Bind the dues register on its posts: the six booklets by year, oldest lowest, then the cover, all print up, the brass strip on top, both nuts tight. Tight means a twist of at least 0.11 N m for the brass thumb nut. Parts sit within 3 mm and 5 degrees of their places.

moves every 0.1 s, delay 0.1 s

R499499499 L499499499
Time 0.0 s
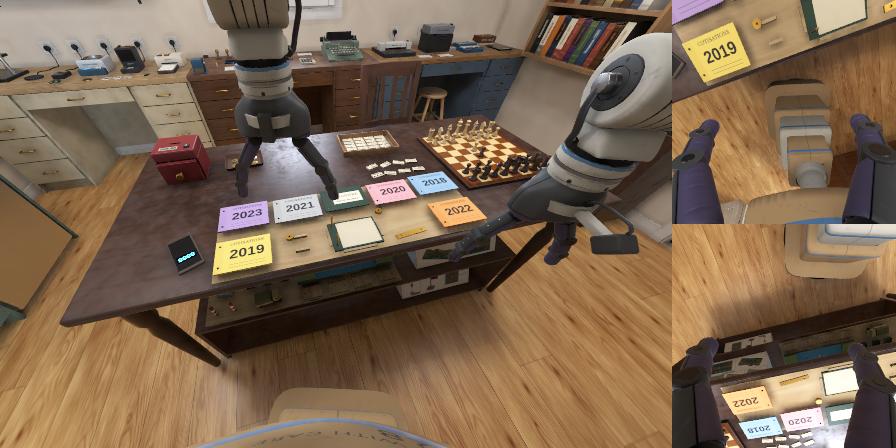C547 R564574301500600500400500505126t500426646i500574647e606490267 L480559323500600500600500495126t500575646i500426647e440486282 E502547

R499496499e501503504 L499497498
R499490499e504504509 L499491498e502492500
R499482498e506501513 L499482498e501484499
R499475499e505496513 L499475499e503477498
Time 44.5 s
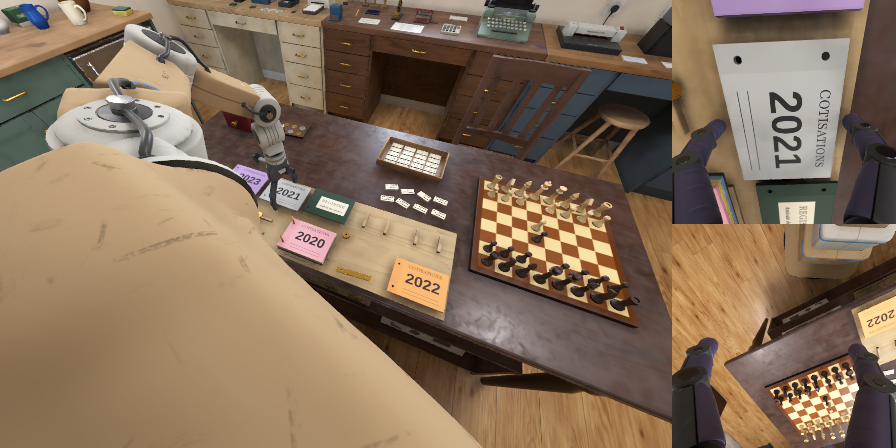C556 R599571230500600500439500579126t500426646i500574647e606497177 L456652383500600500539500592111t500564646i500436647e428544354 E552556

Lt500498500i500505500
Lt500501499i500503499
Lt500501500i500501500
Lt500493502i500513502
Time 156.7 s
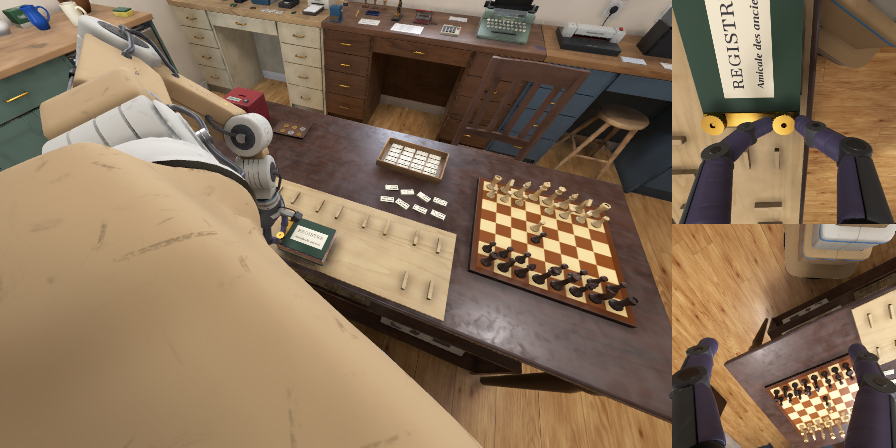C556 R598572232500600500438500579126t500426646i500574647e606498179 L459641336500600498457498410018t500517646i500483647e416540350 E552556

L500498499500563500500t500492497i500512496
L500498498500563500500t500492497
L500498498500562500500t500492497i500512496
L500498498500563500500
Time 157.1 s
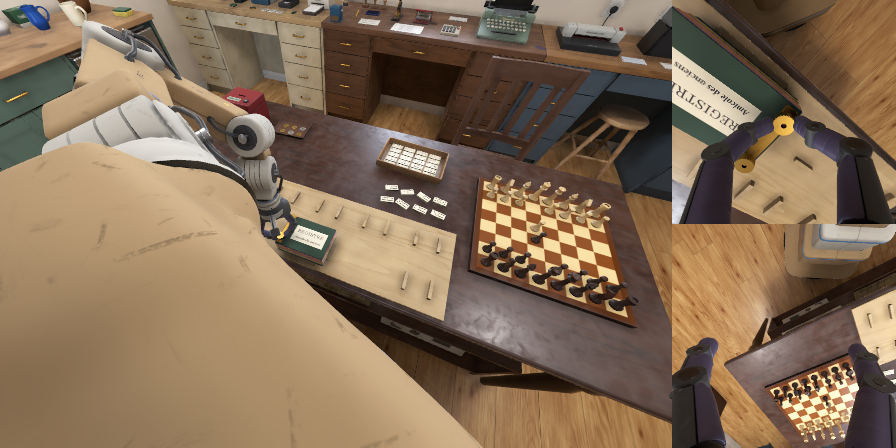C556 R598572232500600500438500579126t500426646i500574647e606498179 L459641336499600499403499475016t500516646i500484646e417542350 E552556

L500498498500563500500
L499498498500564500500
L499498498500563500500
L499498498500564500500
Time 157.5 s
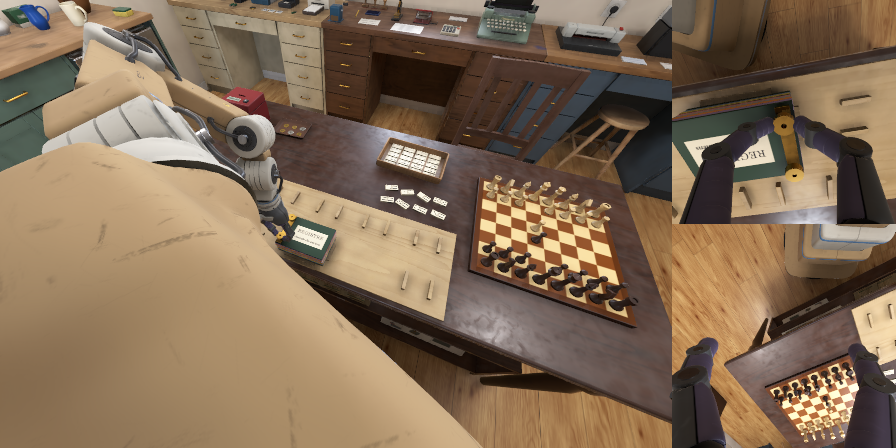C556 R601571233500600500439500579126t500426646i500574647e609496180 L463640337499600500428499569016t500516646i500484646e420541351 E552556

L499498498500562500500
L498499498500563500500
L498499498500563500500
L498498498500564500500
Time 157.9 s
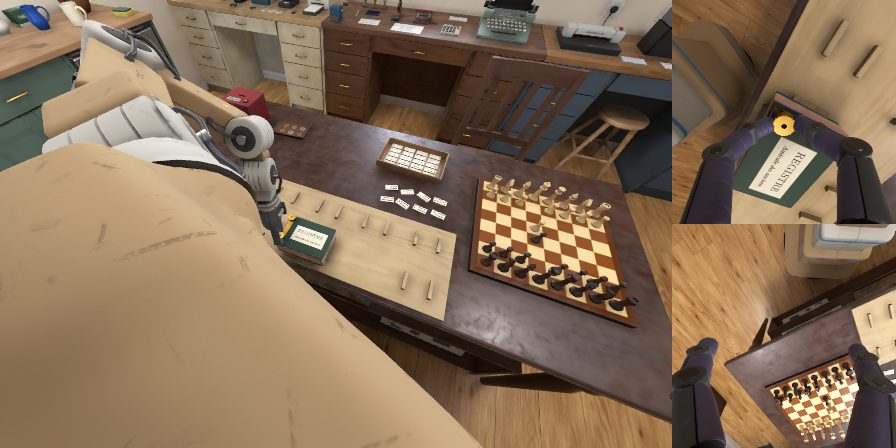C556 R601571233500600500439500579126t500426646i500574647e608496180 L462640337500600501496499600016t500517646i500484646e420540351 E552556

L498498498500564500500
L498498499501563500500
L498498499501564500500
L498499499500564500500
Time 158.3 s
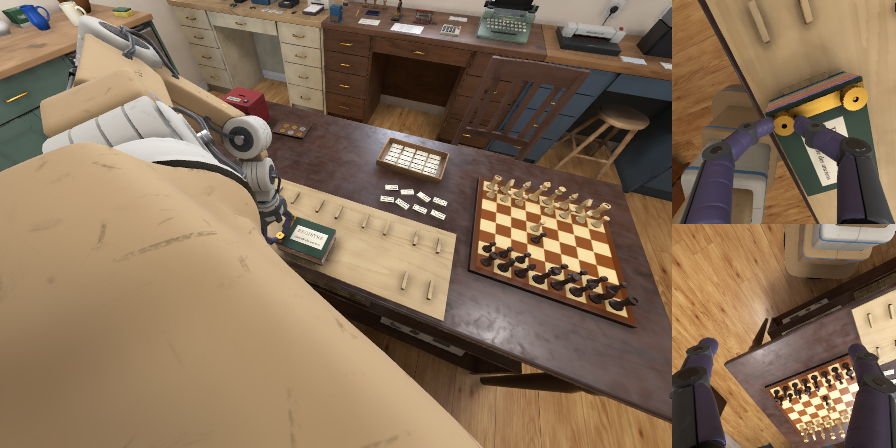C556 R601571233500600500439500579126t500426646i500574647e608496180 L462640337501600501576499565016t500517646i500484646e419539351 E552556

L498499499500563500500
L498498500500564500500
L499498500500563500500
L499498500500564500500
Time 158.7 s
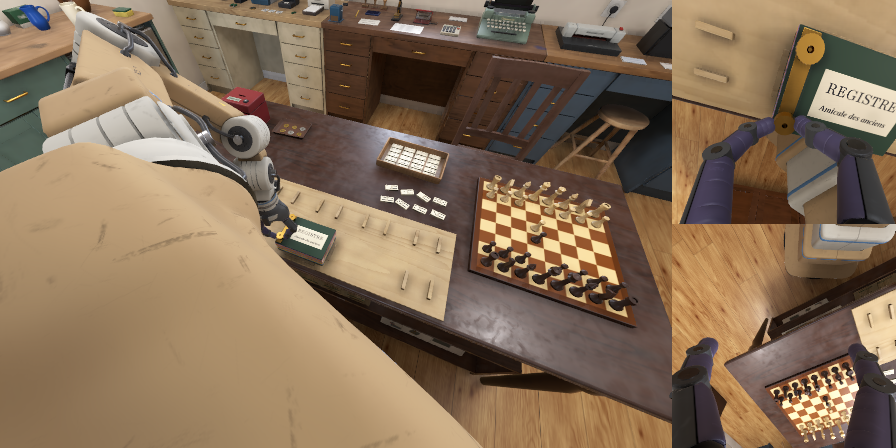C556 R598572232500600500438500579126t500426646i500574647e606498179 L459641336501600499596499472016t500517646i500485646e416539350 E552556

L499498500501563500500t500493498i500508497
L499498500501564500500t500498499i500503499
L500499499500559500500t500501500i500499500
L500499499500538500500t500503500i500497500
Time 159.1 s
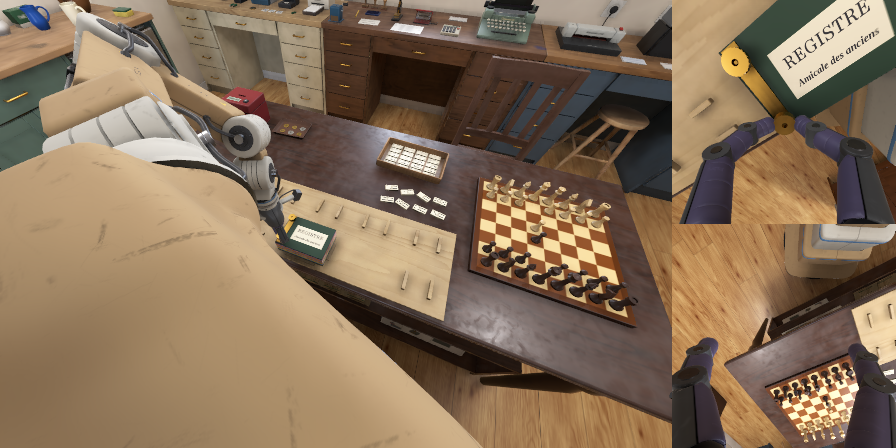C556 R598572232500600500438500579126t500426646i500574647e606498179 L459641336500600499540499408018t500518646i500484646e416540350 E552556

L500498499500516500500t500504500i500496500
hold
Lt500501500
L500499499500496500500i500498500
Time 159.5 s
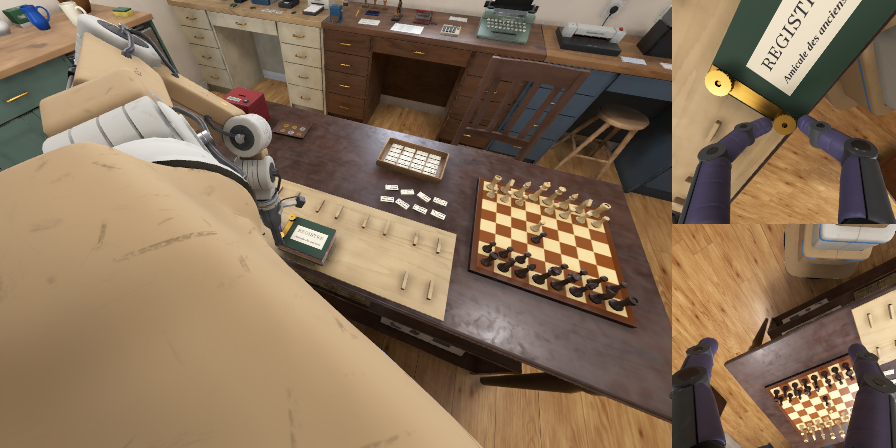C556 R598572232500600500438500579126t500426646i500574647e606498179 L459641336500600499527499404025t500522646i500480646e416540350 E552556

L500498499500475500500
L499496499500452500500
L499496498500440500500
L499498498500437500500
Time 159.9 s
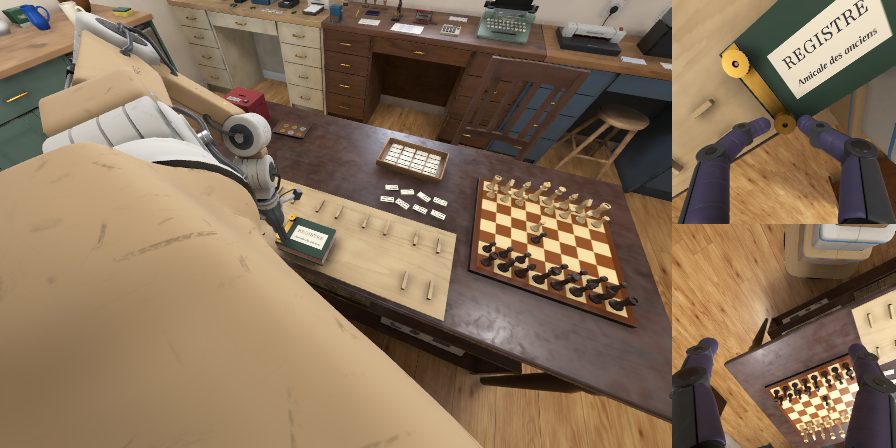C556 R598572232500600500438500579126t500426646i500574647e606498179 L459641336501600499574499432026t500522646i500479646e416539350 E552556

L500499498501437500500
L500499499501436500500
L500499498500437500500t500501500
L499498498500437500500
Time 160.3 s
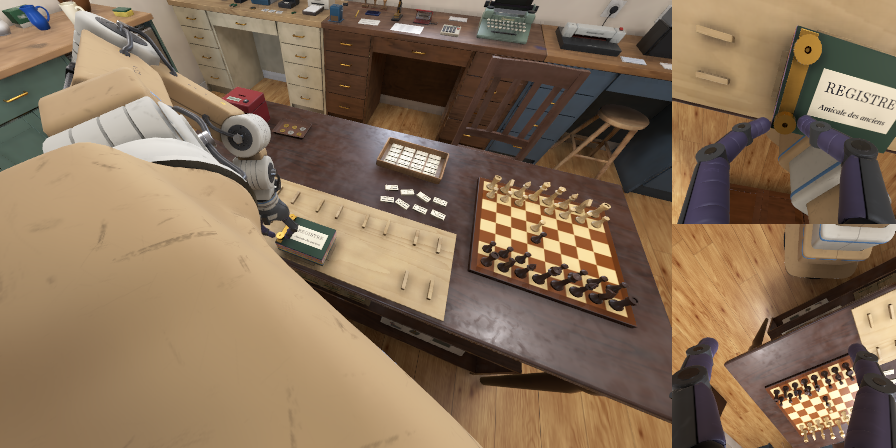C556 R598572232500600500438500579126t500426646i500574647e606498179 L459641336501600500599499515026t500522646i500479646e416539350 E552556

L500498498500438500500
L500499499501436500500
L500499499500437500500
L500498499500437500500
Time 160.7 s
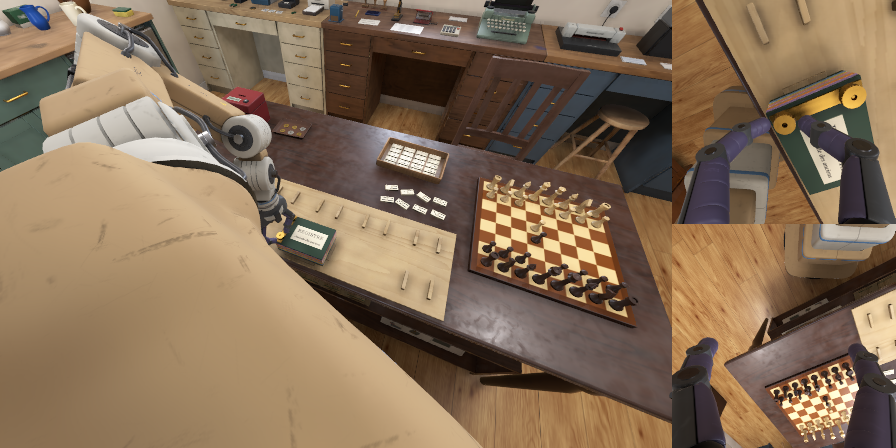C556 R598572232500600500438500579126t500426646i500574647e606498179 L459641336501600501552499586027t500522646i500479646e416540350 E552556

L500498499500436500500
L500499498500436500500
L500499499500437500500
L500499499500436500500
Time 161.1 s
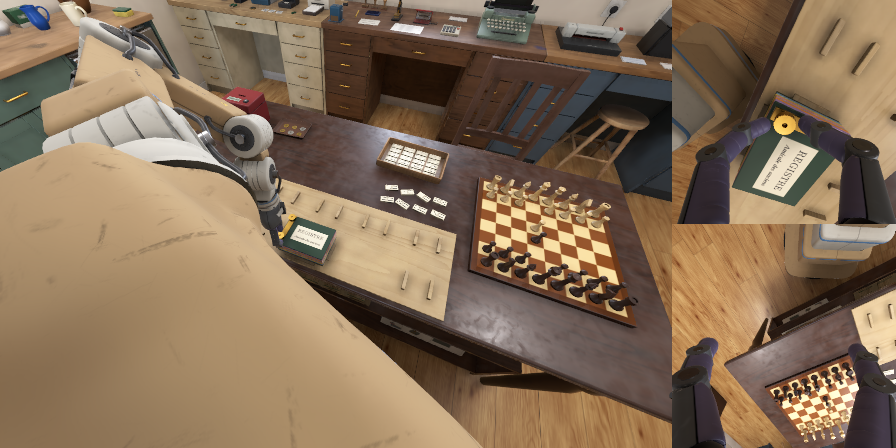C556 R598572232500600500438500579126t500426646i500574647e606498179 L459641336500600501477499597027t500522646i500479646e416541350 E552556

L500499499500436500500
L500498499500438500500
L500498499500437500500
L499498499500436500500
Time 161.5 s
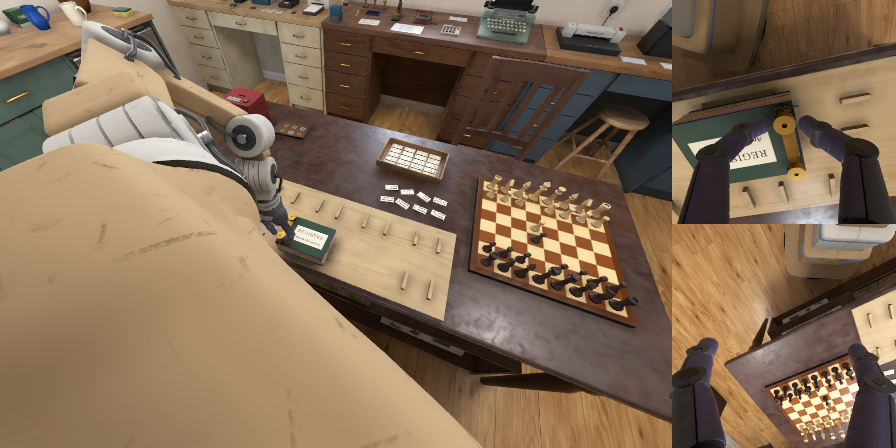C556 R598572232500600500438500579126t500426646i500574647e606498179 L459641336499600500405499532027t500522646i500479646e417542350 E552556

L499499499500437500500
L499499500500437500500
L500500499500437500500
L499500499500436500500t500495500i500504500
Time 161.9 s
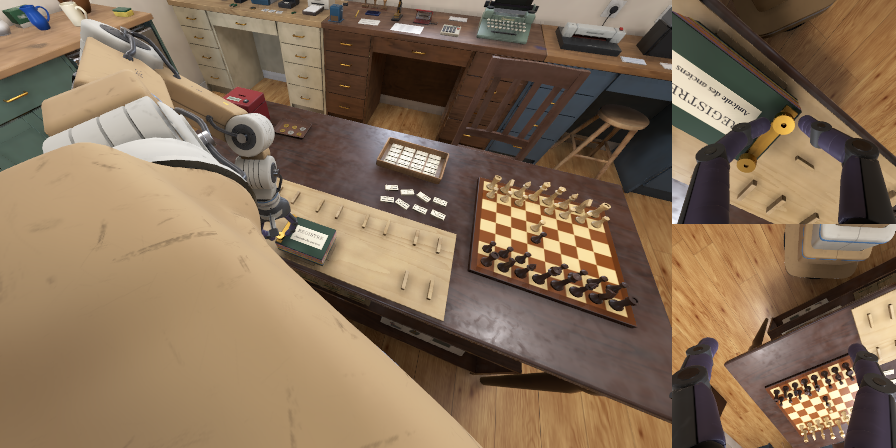C556 R598572232500600500438500579126t500426646i500574647e606498179 L459641336499600499415499447027t500522646i500479646e417541350 E552556

L499500499500436500500
L499499499500444500500t500495500i500504500
L500499499500486500500t500496500i500504500
L500499499500531500500t500497499i500503499
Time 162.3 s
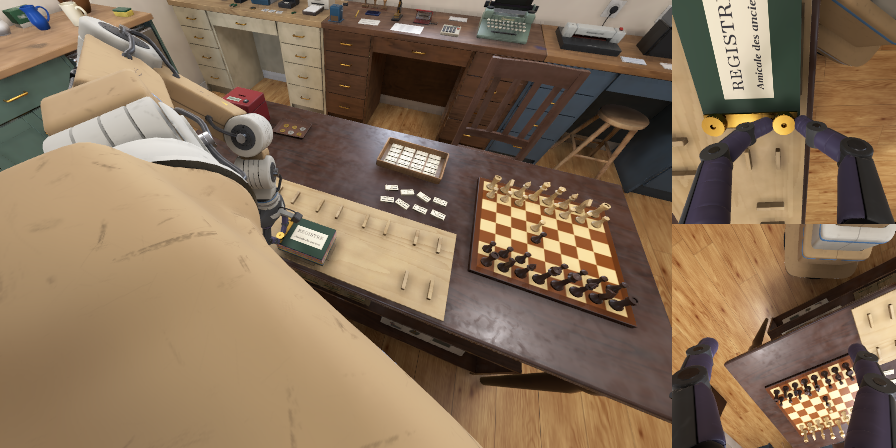C556 R598572232500600500438500579126t500426646i500574647e606498179 L459641336500600499465499406018t500517646i500483647e416541350 E552556

L500499499500558500500t500495497i500508497
L500498499500563500500t500492496i500512495
L500498498500564500500
L500498498500563500500t500492497
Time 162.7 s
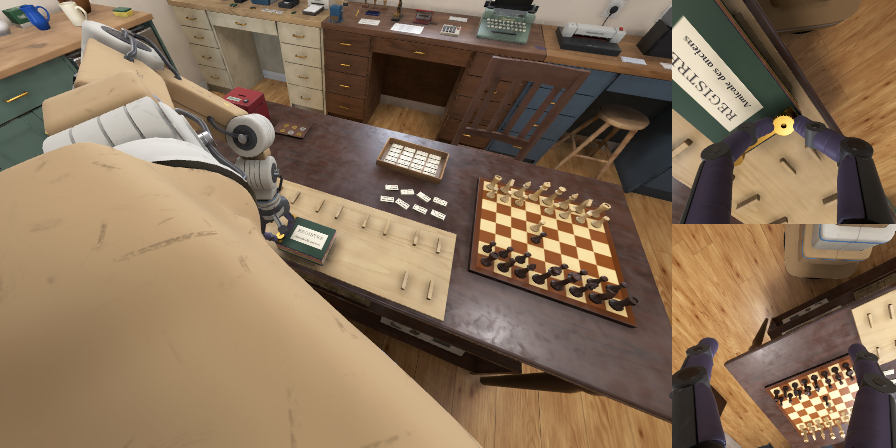C556 R598572232500600500438500579126t500426646i500574647e606498179 L459641336499600499406499465016t500517645i500484646e417542350 E552556

L500498498500563500500
L500498498500564500500
L499498498500564500500
L499498498500564500500
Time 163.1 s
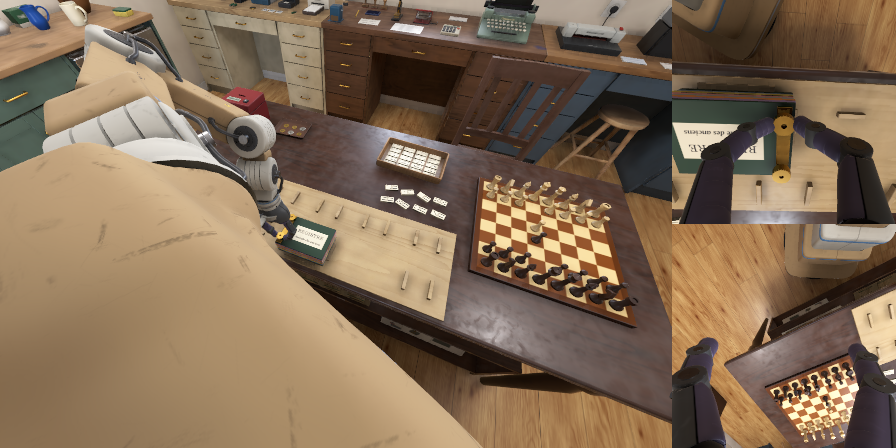C556 R601571233500600500439500579126t500426646i500574647e609496180 L462640337499600500414499551016t500517645i500484646e420541351 E552556

L499498498500563500500
L499498498500564500500
L499498498500562500500
L499498498500563500500
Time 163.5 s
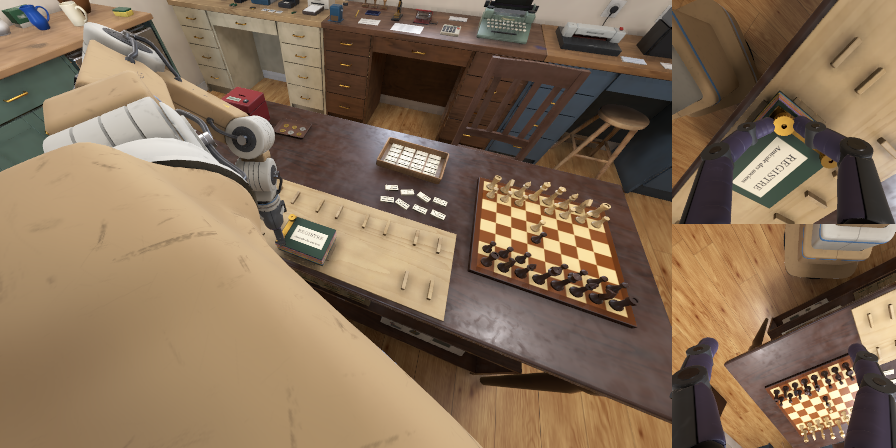C556 R601571233500600500439500579126t500426646i500574647e609496180 L462640337499600501485499599016t500517645i500484646e420540351 E552556

L498498498500563500500
L498498498500563500500
L499498499500564500500
L498498499500563500500
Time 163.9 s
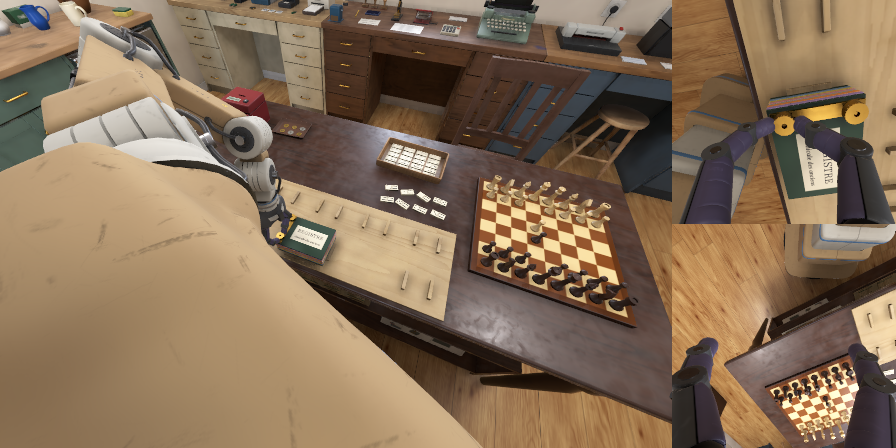C556 R601571233500600500439500579126t500426646i500574647e608496180 L462640337500600501567499574016t500517645i500484646e420539351 E552556

L498498499500565500500
L499498499500563500500
L499498499500563500500
L499498500500564500500
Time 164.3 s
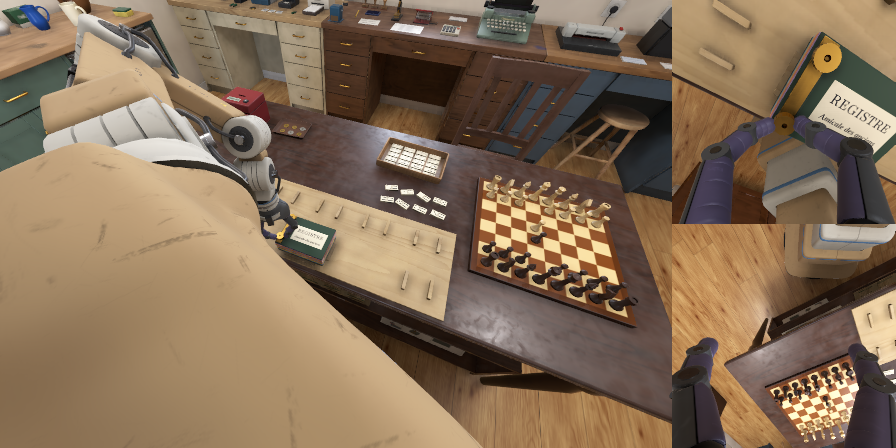C556 R598572232500600500438500579126t500426646i500574647e606498179 L459641336501600500600499493016t500517645i500484646e416540350 E552556

L499498500500563499500
L499498499500564499500t500493498i500508497
L499498499501564500500t500498499i500503499
L500498499501560500500t500501500i500499500
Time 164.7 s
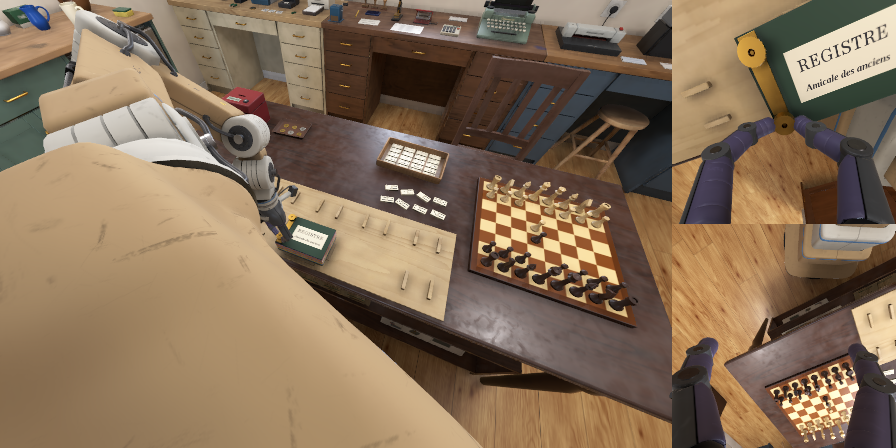C556 R598572232500600500438500579126t500426646i500574647e606498179 L459641336501600499558499418017t500517646i500484646e416539350 E552556

L500498499500538500500t500503500i500497500
L500498499500516500500i500497500
L500499499500503500500
Lt500501500
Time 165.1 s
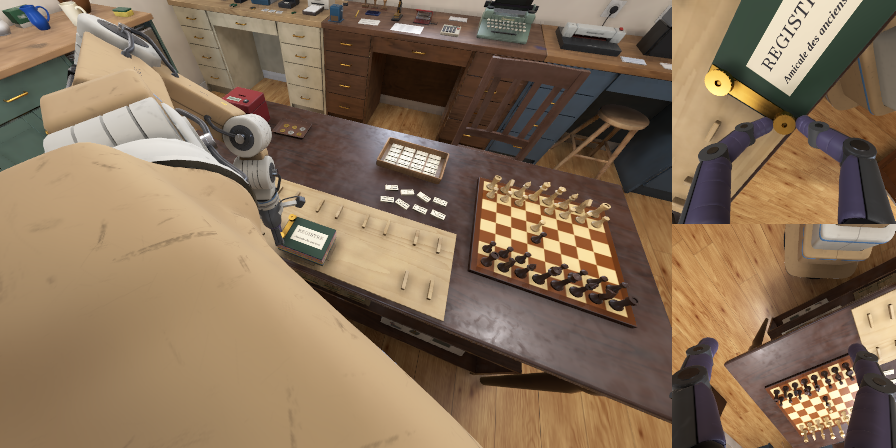C556 R598572232500600500438500579126t500426646i500574647e606498179 L459641336500600499527499404023t500520646i500481646e416540350 E552556

Lt500501500i500498500
L500498499500496500500t500501500
L499497499500476500500t500501500
L499496499500454500500
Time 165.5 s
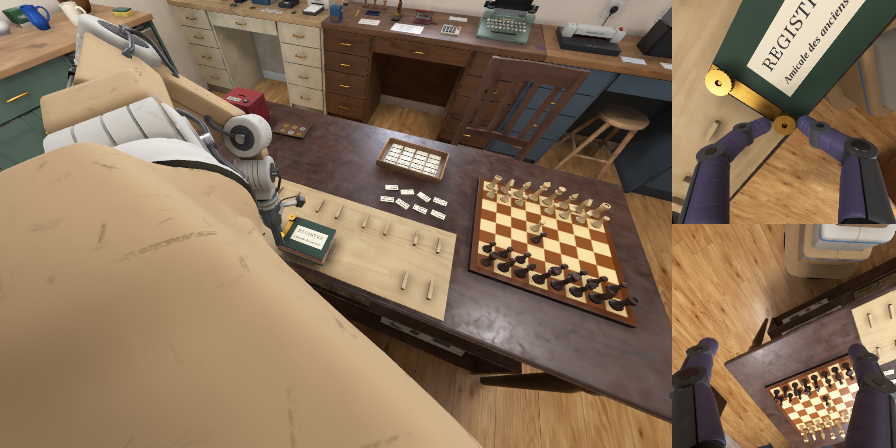C556 R598572232500600500438500579126t500426646i500574647e606498179 L459641336500600499538499407025t500521646i500479646e416540350 E552556

L499497498500441500500
L500498498500440500500
L499498498500440500500
L499498499501439500500
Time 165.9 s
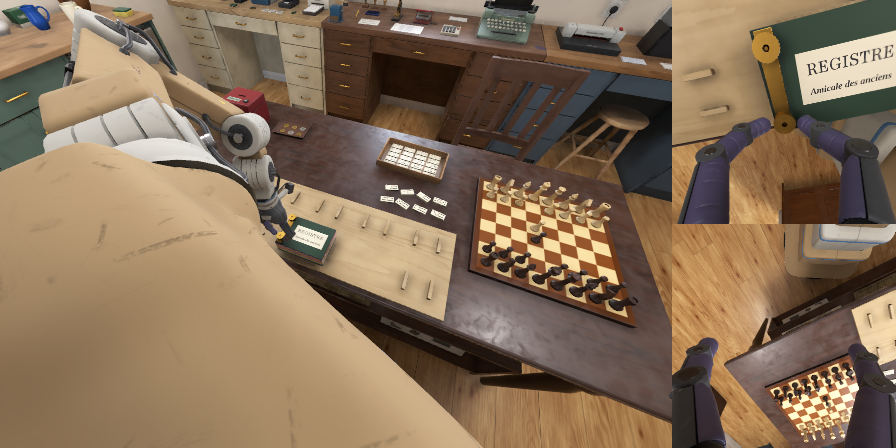C556 R598572232500600500438500579126t500426646i500574647e606498179 L459641336501600499594499466026t500522646i500479646e416538350 E552556

L499499498501438500500
L500499498500438500500
L500499498500438500500
L500498499500440500500
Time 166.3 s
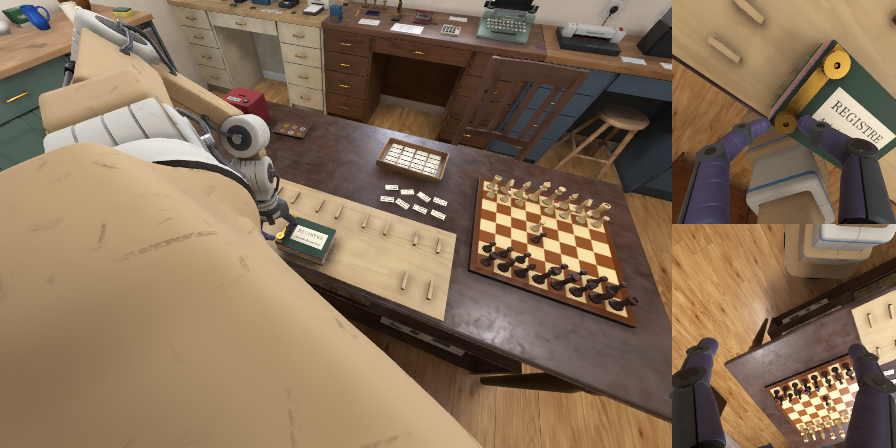C556 R598572232500600500438500579126t500426646i500574647e606498179 L459641336501600501587499549026t500522646i500479646e416539350 E552556

L500498499500439500500
L500498499500439500500
L501499498500440500500
L500499499500439500500
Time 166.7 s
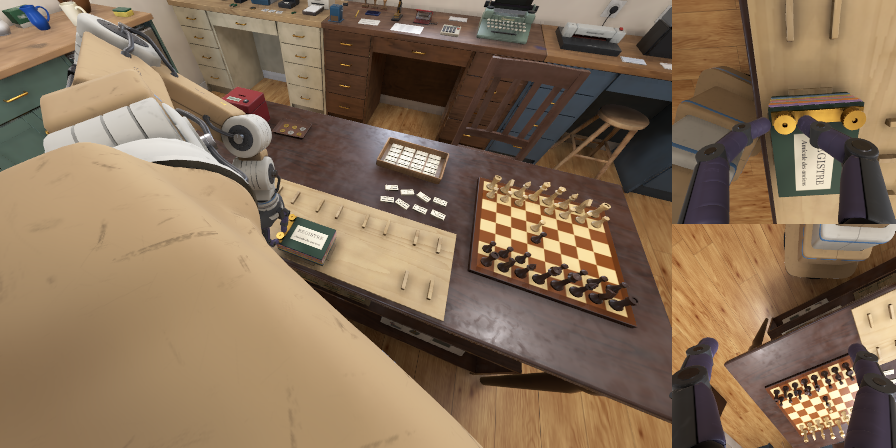C556 R598572232500600500438500579126t500426646i500574647e606498179 L459641336500600501520499598026t500522646i500479646e416540350 E552556

L500499499500438500500
L500499499500439500500
L500498499500439500500
L499498499500438501500
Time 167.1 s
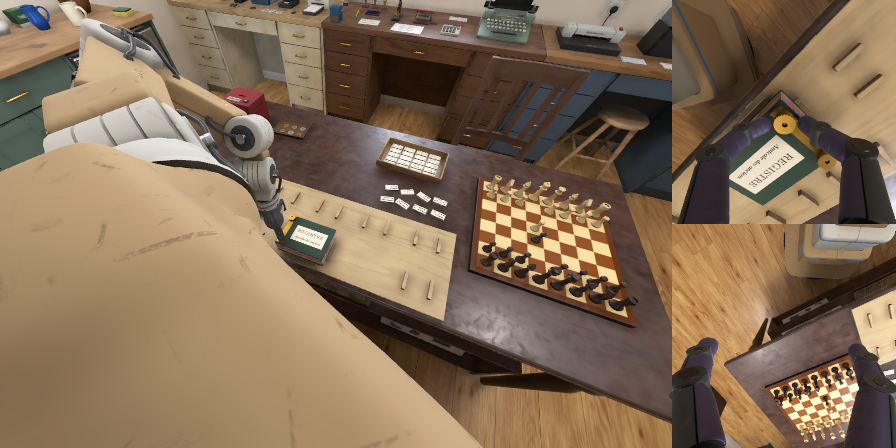C556 R598572232500600500438500579126t500426646i500574647e606498179 L459641336500600501439499579026t500522646i500479646e417541350 E552556

L499499499500439500500
L500499499500438500500
L500499500500439500500
L500500499500440500500t500495500i500504500
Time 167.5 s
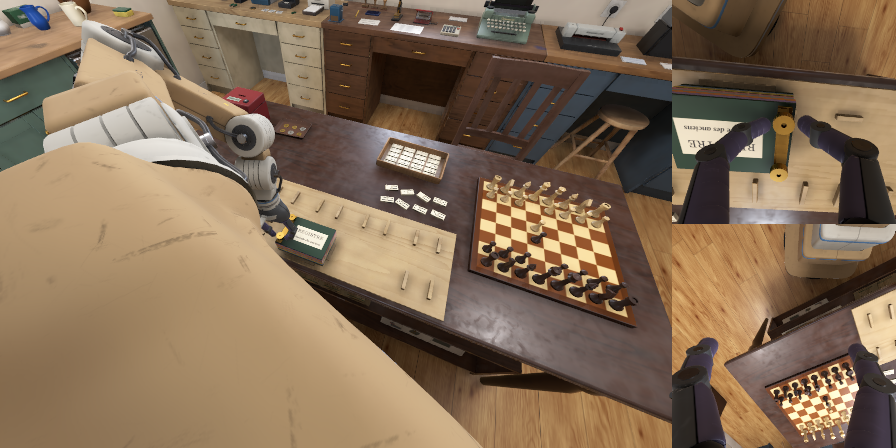C556 R598572232500600500438500579126t500426646i500574647e606498179 L459641336499600500400499505026t500522646i500479646e417542350 E552556

L499500499500439500500
L499500499500446500500t500495500
L500499499500486500500t500496500i500504500
L500498499500531500500t500499500i500500501
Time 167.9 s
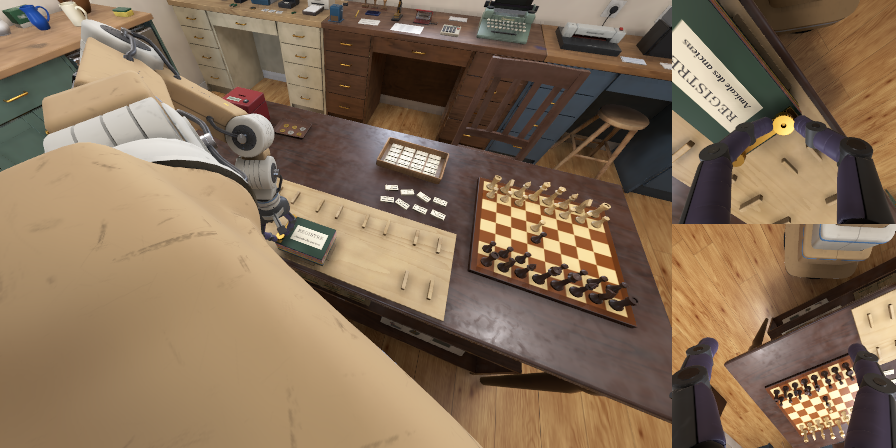C556 R598572232500600500438500579126t500426646i500574647e606498179 L459641336499600499415499447018t500517646i500482646e417542350 E552556

L500498499500555500500t500497499i500505499
L500499499500561500500t500493497i500510496
L500499498500561500500t500491496i500513495
L500499498500560500500i500511495
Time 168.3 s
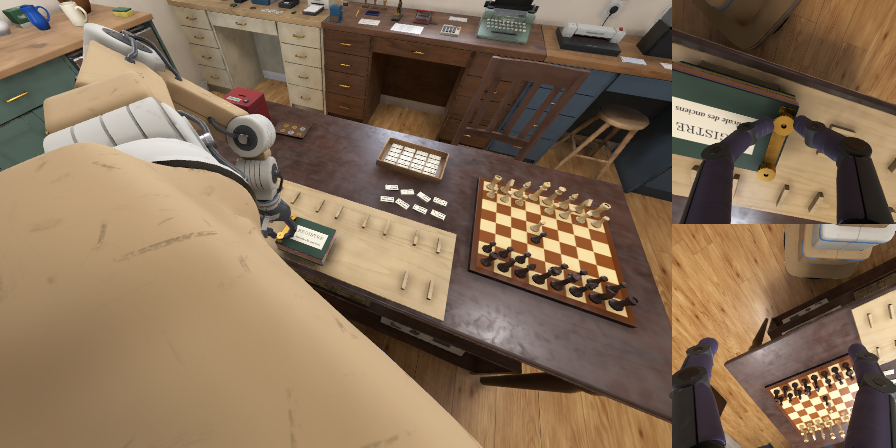C556 R598572232500600500438500579126t500426646i500574647e606498180 L459641336499600500403499523016t500516646i500484646e417542350 E552556

L500498498500562500500t500490497i500512496
L499498498500561499500
L499498498500561499500
L499498498500560500500
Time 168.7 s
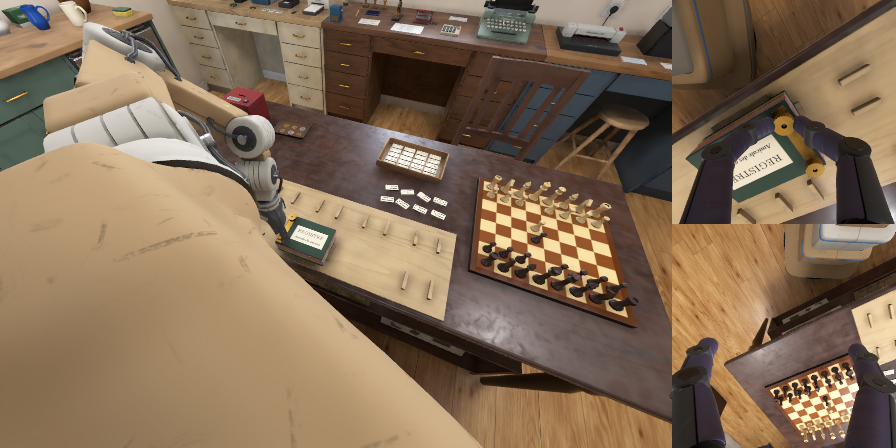C556 R598572232500600500438500579126t500426646i500574647e606498179 L459641336500600501455499589016t500516646i500484646e417541350 E552556

L499499498500560500500
L499499498500561500500
L499498498500561500500
L499498498500562500500
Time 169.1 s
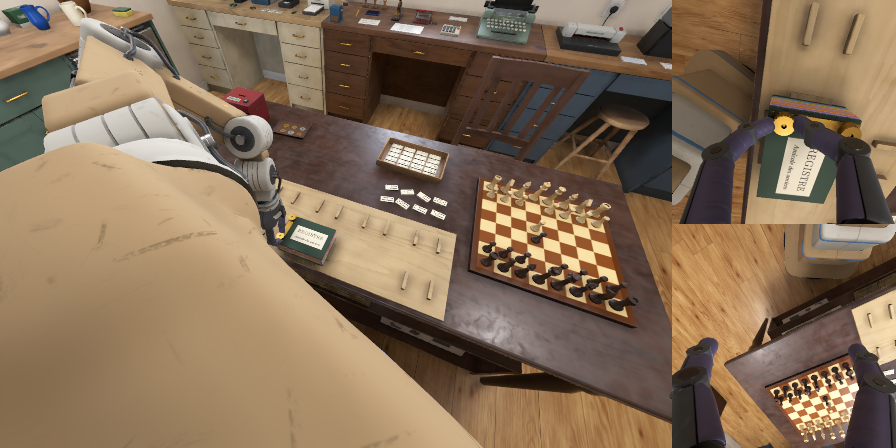C556 R601571233500600500439500579126t500426646i500574647e609496180 L462640337500600501539499592016t500516646i500484646e420539351 E552556

L499499498500560500500
L498499498500561500500
L498498498500561500500
L498498499500560500500
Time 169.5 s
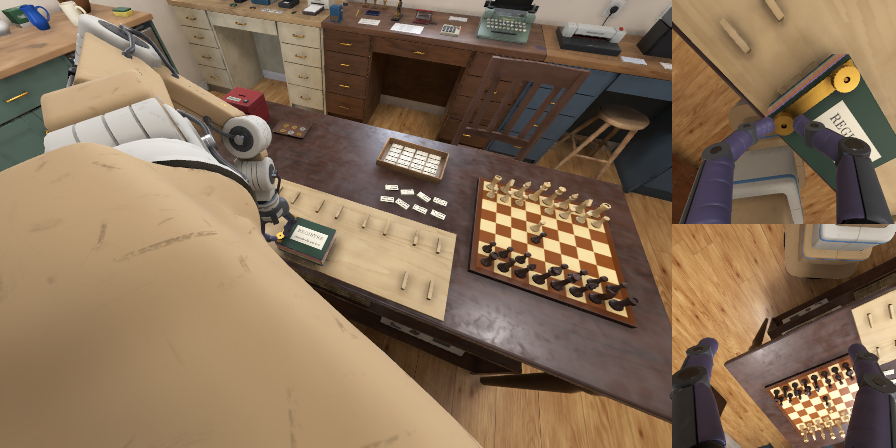C556 R601571233500600500439500579126t500426646i500574647e609496180 L462640337501600500595499531016t500516646i500484646e419538351 E552556

L499499499500560500500
L499499499500561500500
L499499499500561500500
L499498499500562500500t500493497i500509497
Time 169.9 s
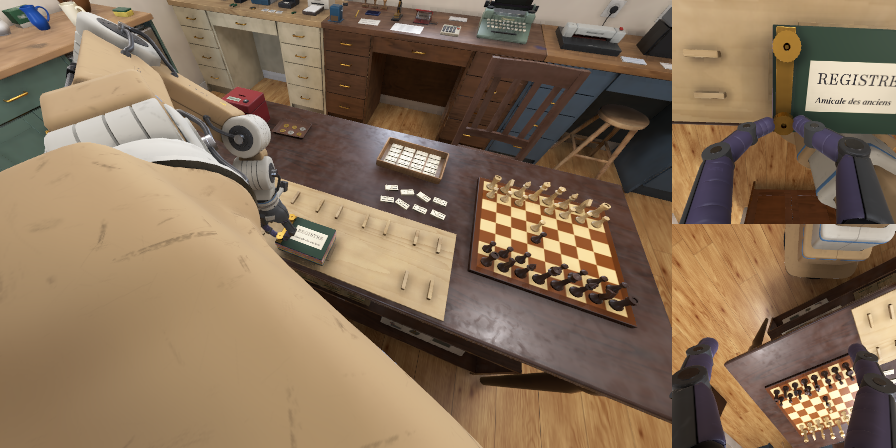C556 R598572232500600500438500579126t500426646i500574647e606498179 L459641336501600499586499449016t500516646i500484646e416539350 E552556

L499498499500561500500t500498499i500503499
L499499499500558500500t500501500i500499500
L499499499500538500500t500503500i500497500
Lt500504500i500496500
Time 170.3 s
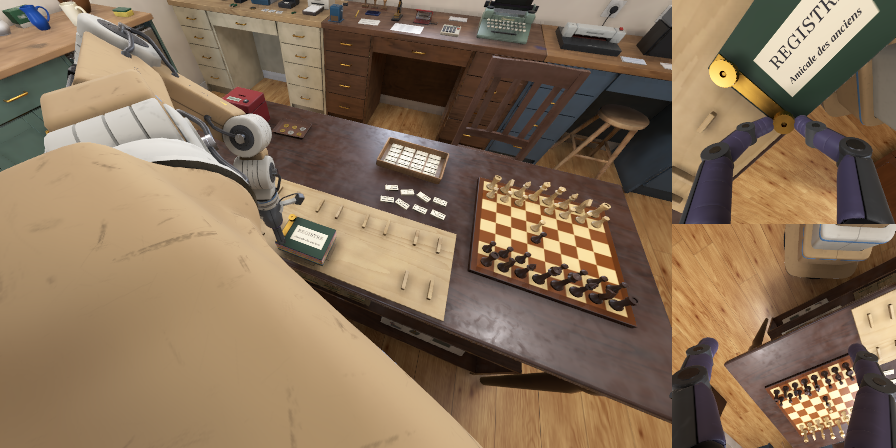C556 R598572232500600500438500579126t500426646i500574647e606498179 L459641336500600499530499405020t500518647i500482647e416540350 E552556

L500498499500503499500
Lt500503500
Lt500501500
L500499499500496500500
